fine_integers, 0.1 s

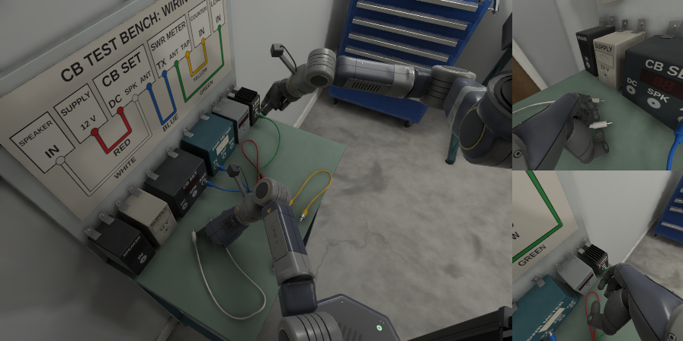R 568 -356 1020, 45 50 -74, 39 -85 -34, 12, tips 17 28 106, 17 66 108, 6 43 74, -10 40 66, -21 39 60. L 547 -33 856, 43 -16 -89, -34 -94 0, 10, tips 19 -28 106, 22 -63 108, 7 -44 66, -10 -42 59, -22 -41 53. Base. Camera 270 230 1602, 29 -53 -80, -88 -47 -1
56847,-35552,101954,-25371,-3966,-7670,1228,1693,2758,10622,1742,6627,10806,615,4347,7418,-975,4004,6591,-2128,3931,5967,54699,-3260,85554,29281,-5173,7050,1025,1861,-2835,10577,2191,-6275,10788,654,-4446,6563,-971,-4176,5881,-2216,-4088,5266,0,0,0

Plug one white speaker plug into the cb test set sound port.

56857,-35558,101953,-25387,-3947,-7678,1240,1693,2810,10619,1734,6581,10790,614,4315,7413,-981,4013,6535,-2101,3936,6009,54682,-3272,85483,29302,-5188,7045,496,1761,-3235,10677,1891,-5775,10788,654,-4346,7463,-970,-3976,6579,-2116,-3888,5965,-3,-2,-2
